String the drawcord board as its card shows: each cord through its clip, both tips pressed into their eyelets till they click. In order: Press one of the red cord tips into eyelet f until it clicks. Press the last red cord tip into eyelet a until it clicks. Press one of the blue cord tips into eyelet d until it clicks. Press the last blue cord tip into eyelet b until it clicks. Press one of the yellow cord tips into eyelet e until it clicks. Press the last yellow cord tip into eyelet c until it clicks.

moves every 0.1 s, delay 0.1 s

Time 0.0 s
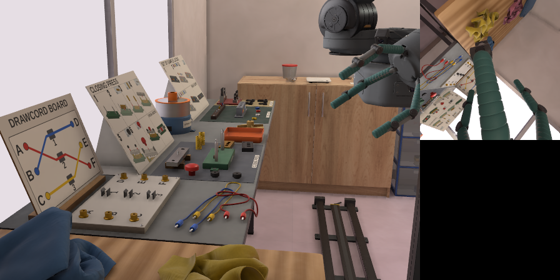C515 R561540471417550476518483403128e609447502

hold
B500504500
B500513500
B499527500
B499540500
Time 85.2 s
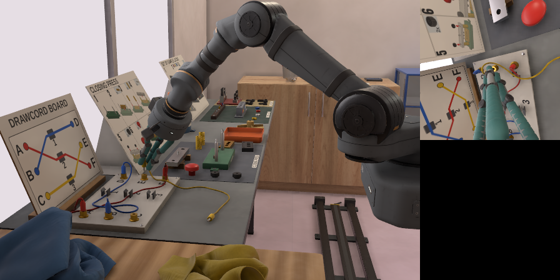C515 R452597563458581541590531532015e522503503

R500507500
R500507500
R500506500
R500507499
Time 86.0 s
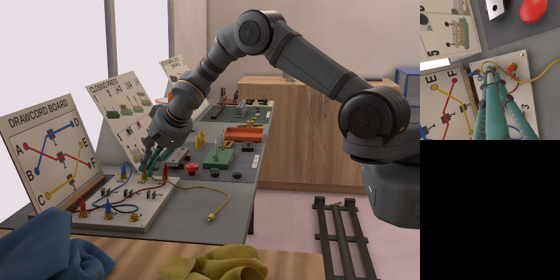C515 R452601563457580542589531533015e522508503

R501511498
R502513498
R502515498
R502516498
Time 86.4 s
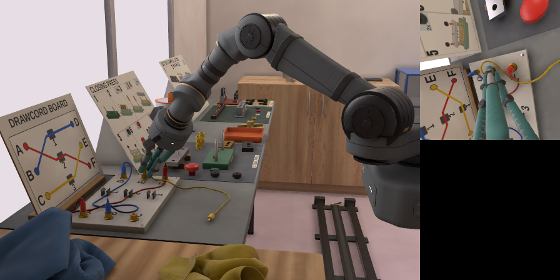C515 R452602563456579543589532533015e522509502

hold
R502516498
hold
hold
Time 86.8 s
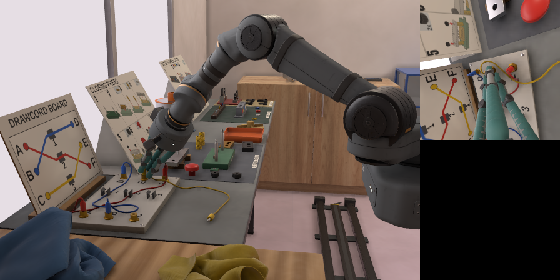C515 R452602563455578543589532533015e522509502

R502511498
R502506498
R502502498
R502498498
hold
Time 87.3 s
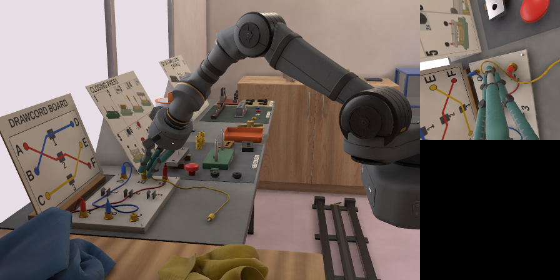C515 R452602563457580542589531532015e522507503

hold
R502497498500500500510
R503496497
R504493496
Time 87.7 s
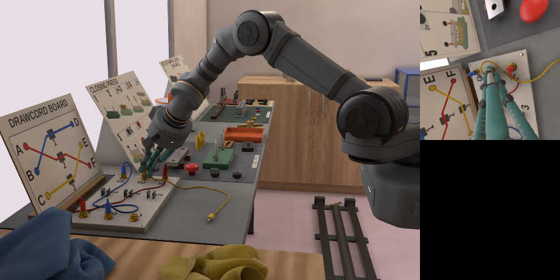C515 R452601562457580541590531532018e522506502

R505492496
R505489496
R504487496
R502491497
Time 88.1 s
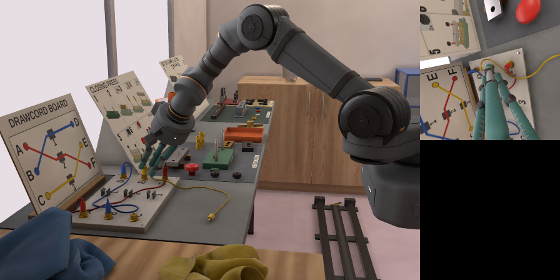C515 R454597561457580542589531532025e524502501

R500497499
hold
hold
R504490497496502499500
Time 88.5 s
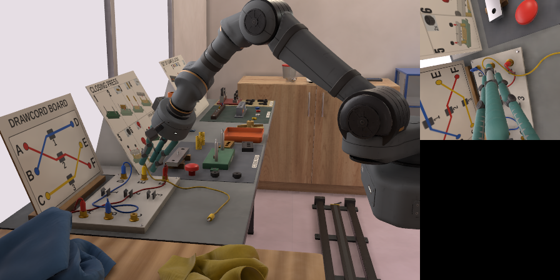C515 R455595560457580541590531532025e525501500

R508480494491505498500
R512472493487507497500
R515471489485508497500
R516474486483508497500
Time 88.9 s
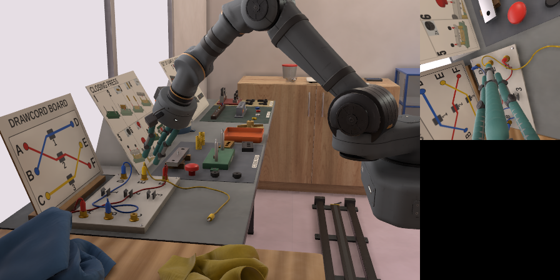C515 R459586558463587533593531521025e527490503

R517481484483508496500
R518489483482509496500
R520496482483509496500
R521499482483509496500
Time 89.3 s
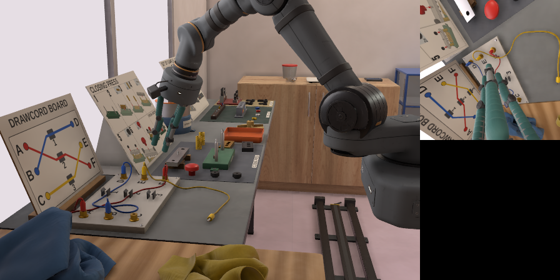C515 R466579551471595515596529501025e531486506

R522500482483508496500
R522500482482509497500
R521500482482509496500
R521499481483509496500
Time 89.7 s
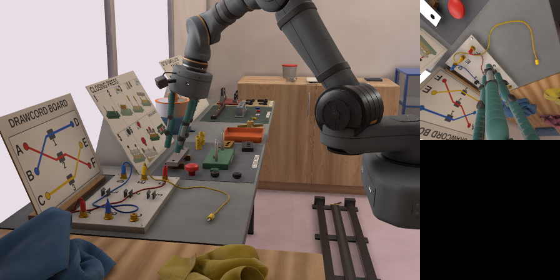C515 R475579543477597494596522482025e533485510

R521500481483508496500
R522500482483509496500
R521499482483509496500
R521500482483509496500
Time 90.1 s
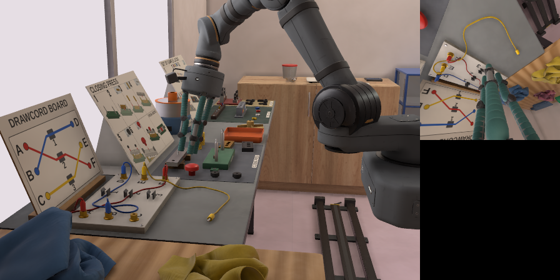C515 R485578535480594474593510465025e536484515

R520502483483508496500
R518507484483508496500
R517513486483509496500
R515518487483509496500
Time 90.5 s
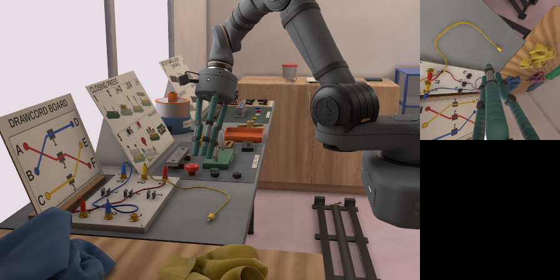C515 R493580528481587454588494453025e538486522

R513522488483508497500
R512525489484508497500
R512526490484509496500
R512526490484509496500
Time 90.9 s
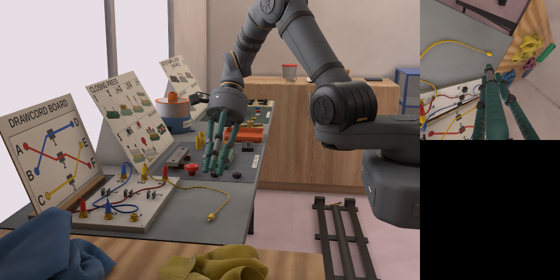C515 R499590523478574436580477445025e536495536

R511524490485508497500
R508519492488506497500
R506514494492505498500
R503507497496503499500
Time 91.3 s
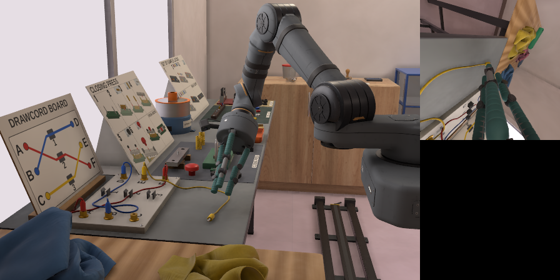C515 R503599519474560425573461443025e536505547

R502502499
hold
hold
R494503492
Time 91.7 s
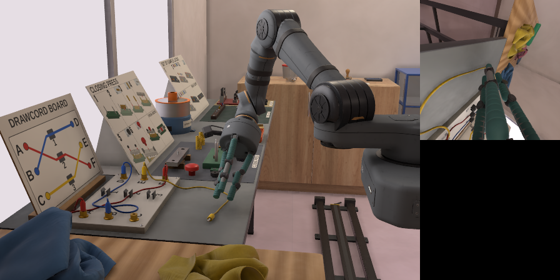C515 R503600518472559424572460443025e537506547

R489505485
R487507481
R488507482500501499500
R492508486
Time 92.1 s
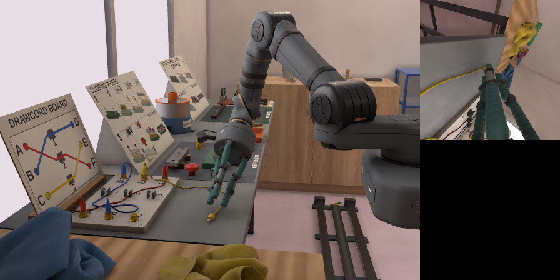C515 R498603511473559424571459443025e532507543

R495508490
R496509492
R497509493
R499507496
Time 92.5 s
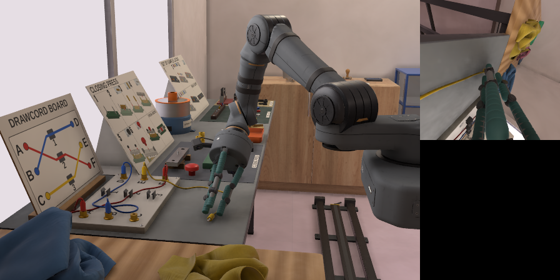C515 R497607507473559424571459443025e530510542

R500504499
hold
R500503500501500500500
R500503500501500500490
R500503500501500500490
